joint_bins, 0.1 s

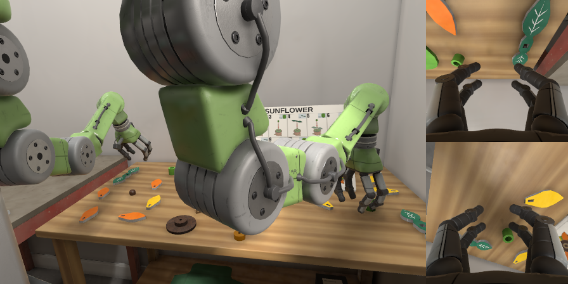R joints 23 11 54 46 125 142 61, 539 -394 58, 0 0 -100, 76 65 0, 45, tips 18 -31 147, 18 30 147, -18 30 147, -18 -30 146. L joints 22 9 52 54 41 -106 -70, 645 392 100, 46 5 -88, -12 99 -1, 59, tips 19 37 147, 18 -37 147, -18 -37 147, -18 37 147. Torso joints 601. Base. Camera -149 -307 402, 88 40 -26, 39 -92 -7

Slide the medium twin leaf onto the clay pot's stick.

128 128 128 128 128 128 128 91 128 128 128 128 128 128 128 128 128 128 128 128 132 143 117 116 127 135 120 119 128 128 128 128 128 128 128 128 128 128 128 128 128 128 128 128
